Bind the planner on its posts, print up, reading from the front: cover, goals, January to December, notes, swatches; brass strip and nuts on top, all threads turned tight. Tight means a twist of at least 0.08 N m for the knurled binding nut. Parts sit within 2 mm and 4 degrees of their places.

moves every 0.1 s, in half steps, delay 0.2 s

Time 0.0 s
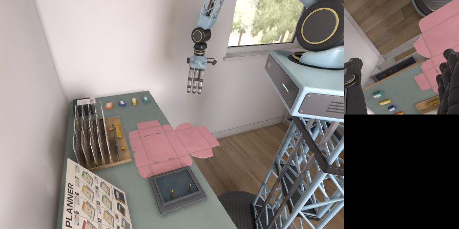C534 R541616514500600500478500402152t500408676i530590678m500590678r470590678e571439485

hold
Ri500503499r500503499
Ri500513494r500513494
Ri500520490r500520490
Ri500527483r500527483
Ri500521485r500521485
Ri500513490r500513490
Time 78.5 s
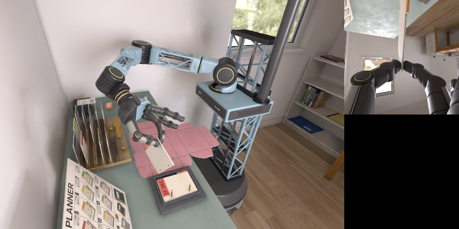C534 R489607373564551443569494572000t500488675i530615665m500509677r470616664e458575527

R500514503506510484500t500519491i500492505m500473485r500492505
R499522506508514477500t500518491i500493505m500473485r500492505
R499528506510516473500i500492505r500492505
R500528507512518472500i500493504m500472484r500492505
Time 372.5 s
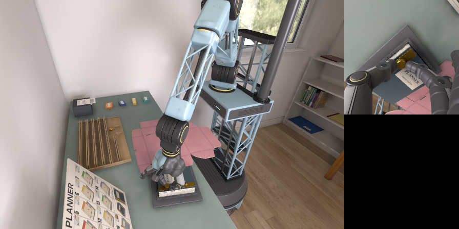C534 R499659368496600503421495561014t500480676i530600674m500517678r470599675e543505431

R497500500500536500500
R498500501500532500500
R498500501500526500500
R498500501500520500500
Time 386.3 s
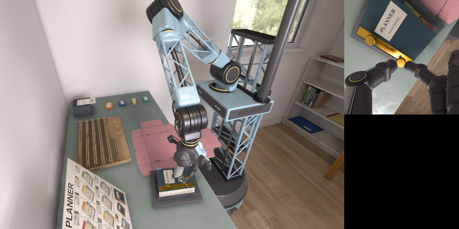C534 R519652371504600503572496569013t500479676i530603674m500516677r470595676e493518463

Ri500507495m500495498r500504498
Ri500509494r500506497
Ri500509494r500507497
Ri500509494r500506497
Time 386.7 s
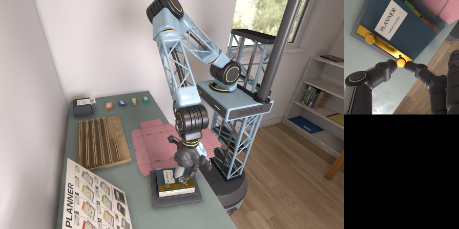C534 R519652371503600502573497569014t500479676i530603673m500516678r470596676e493518463

R498500501
hold
hold
hold
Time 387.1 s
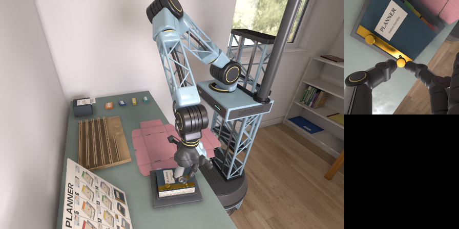C534 R519652371503600502573497569014t500479676i530611668m500516678r470603672e493518463

Re490512503
Re476524507
Re468534511
Re465538513
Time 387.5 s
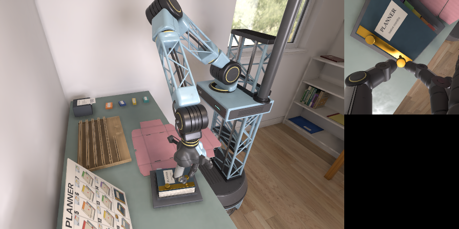C534 R519652371503600502573497569014t500479676i530613667m500516678r470604672e491520464

Re465542513
Re464544511
Re465544510
Re467546509
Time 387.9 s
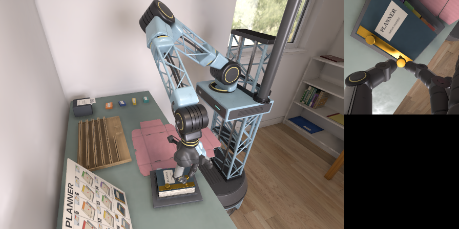C534 R518652371503600502573497569014t500479676i530613667m500516678r470604671e485526466

Re468548511
Re468550511
R501500502e470552509
Re470554509
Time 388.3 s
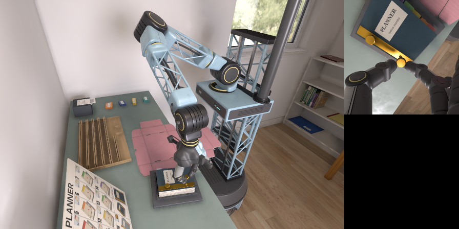C534 R519652371503600502573497569014t500479676i530613667m500516678r470604671e476539469

Re472556505
R498500501e475554506
Re476558505
Re478560504
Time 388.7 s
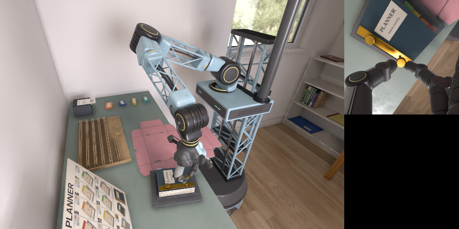C534 R519652371503600502573497569014t500479676i530613667m500516678r470604671e470550471

Rm500493498r500501500e480562502
Rm500494498e483562500
Re484564499
Rr500499501e484572499
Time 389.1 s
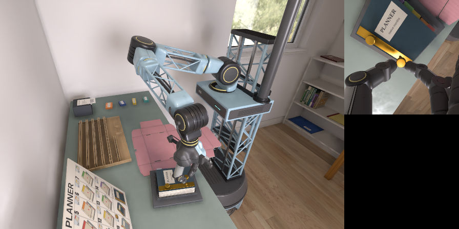C534 R519652371503600502573496569014t500479676i530613667m500516678r470605671e466560472

Rr500499500e480596500
Re486584498
R500500500501500502500r500499500e492566496
Ri500499500m500493498e495566494
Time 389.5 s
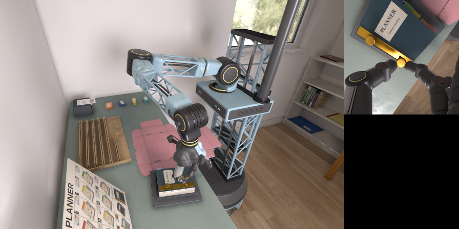C534 R518652371503600502573496569014t500479676i530613667m500516678r470604672e463574473

Rt500506498i500498501m500491497r500497502e497564495
R501500502t500505498i500498501m500493497r500495503
Ri500501499m500494498
Rt500504499i500505497r500499500
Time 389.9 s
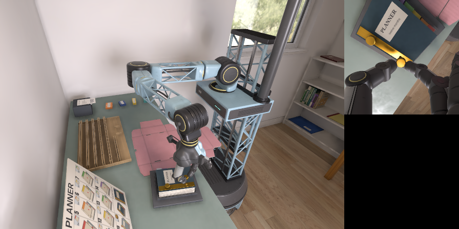C534 R518652371503600502573496569014t500479676i530607671m500516678r470602673e462588472

Ri500507495r500503498
Ri500507495r500504498
Ri500506496r500504498
R502504499
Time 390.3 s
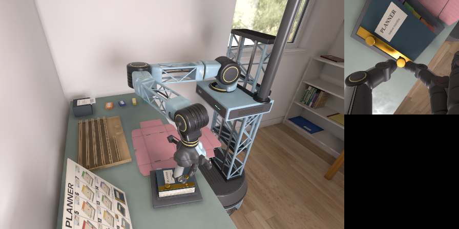C534 R519652371503600502573497569014t500479676i530608670m500516678r470602673e462589472

R502514496e498514494
R505522494
R504522495
R502514496
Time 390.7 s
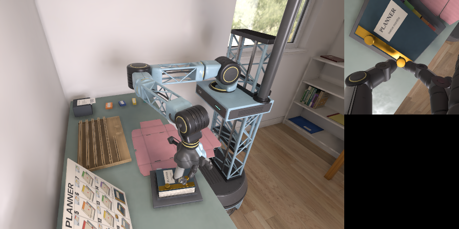C534 R519654371503600502573497569014t500479676i530613667m500516678r470604672e462590471

hold
R502500499
hold
hold
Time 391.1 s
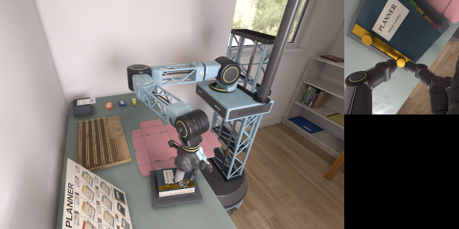C534 R519656370503600502573497569014t500479676i530613667m500516678r470604672e462591470

hold
R501502502
R501504502
R500504500
R500504500
R500504500
R500504500
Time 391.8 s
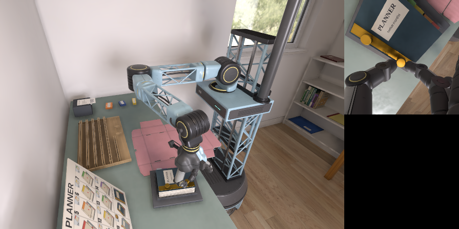C534 R520657370503600502573497569014t500479676i530613667m500516678r470604672e462592470

R500504500
R501504502
R501504502
R501504502
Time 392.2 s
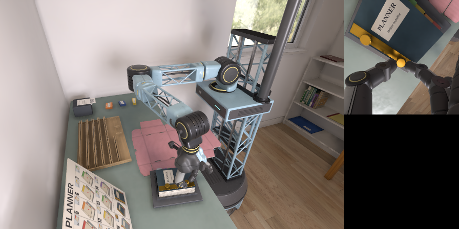C534 R520658370503600502573497569014t500479676i530613667m500516678r470604672e462592470

R500498500t500505498m500493497
Ri500499500r500499501
Ri500499501r500498501
Rr500497501
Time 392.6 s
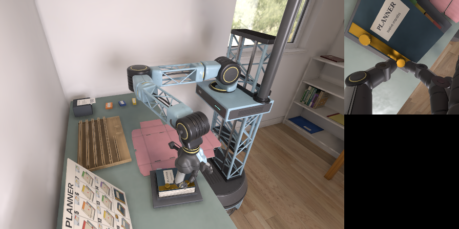C534 R520658370503600502573497569014t500479676i530613667m500516678r470604672e462592470

hold
hold
R498500501500514500500t500504499m500494498r500501500
R498500501500532500500i500502498r500503499
R497498500502554499500m500493498e497498507
